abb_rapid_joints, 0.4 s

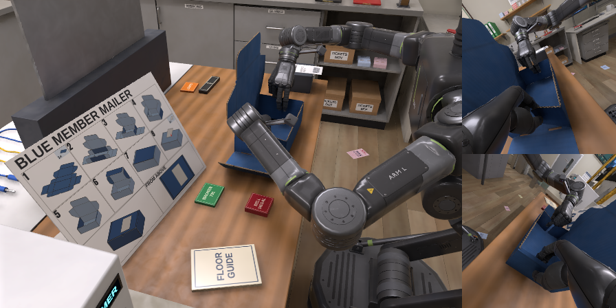R joints 85 48 -74 101 108 -67 -40, 463 -120 59, 0 5 -100, 4 100 5, 11, tips 15 42 124, 24 68 126, 7 68 125, -10 42 57, -22 42 52. L joints 68 46 -58 96 110 -68 -36, 463 108 44, -17 -26 -95, -21 95 -22, 0, tips 10 -46 123, 16 -56 126, 7 -45 62, -11 -42 56, -22 -42 51. Torso joints 222. Base. Camera 299 948 637, 25 -77 -59, -95 -31 0
T_ROB_R: MoveAbsJ [84.7,48.1,-74.2,100.6,108.4,-66.7,-40.0], vmax, fine, tool0;
T_ROB_R: g_MoveTo 11.2;
T_ROB_R: Set_thumb [15.1,41.6,123.7];
T_ROB_R: Set_index [23.8,68.0,125.9];
T_ROB_R: Set_middle [6.7,67.7,124.9];
T_ROB_R: Set_ring [-9.6,41.8,56.7];
T_ROB_R: Set_little [-22.0,41.6,51.7];
T_ROB_L: MoveAbsJ [68.1,45.9,-57.7,95.8,110.3,-68.3,-35.6], vmax, fine, tool0;
T_ROB_L: g_MoveTo 0.0;
T_ROB_L: Set_thumb [10.3,-45.7,122.8];
T_ROB_L: Set_index [16.5,-55.9,125.6];
T_ROB_L: Set_middle [6.5,-45.4,62.5];
T_ROB_L: Set_ring [-10.6,-41.8,55.5];
T_ROB_L: Set_little [-21.9,-41.5,51.3];
Set_torso [221.8];
Set_base [0.0,0.0,0.0];

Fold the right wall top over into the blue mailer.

T_ROB_R: MoveAbsJ [85.6,45.6,-76.9,100.1,103.6,-68.3,-37.0], vmax, fine, tool0;
T_ROB_R: g_MoveTo 17.3;
T_ROB_R: Set_thumb [15.0,38.6,122.9];
T_ROB_R: Set_index [23.8,71.5,125.4];
T_ROB_R: Set_middle [6.7,71.9,124.6];
T_ROB_R: Set_ring [-9.7,41.5,56.8];
T_ROB_R: Set_little [-21.7,41.5,52.0];
T_ROB_L: MoveAbsJ [67.5,45.3,-58.4,94.1,110.5,-69.1,-35.8], vmax, fine, tool0;
T_ROB_L: Set_thumb [17.2,-59.0,117.3];
T_ROB_L: Set_index [19.2,-37.8,118.1];
T_ROB_L: Set_middle [6.5,-45.4,62.3];
T_ROB_L: Set_ring [-10.3,-42.4,56.0];
T_ROB_L: Set_little [-21.2,-41.1,51.6];
